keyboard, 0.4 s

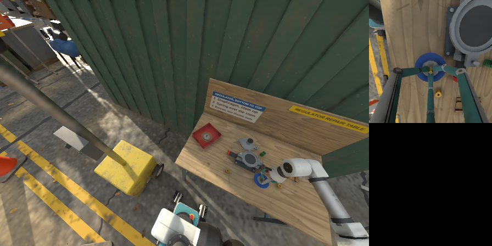R 508 877 162, 0 100 0, 84 0 55, 8, tips 0 -10 198, 10 5 198, -8 5 198. Base. Camera 948, -1 82 58, 100 1 0

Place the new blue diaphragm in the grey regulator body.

> a23 r67 w64 z7
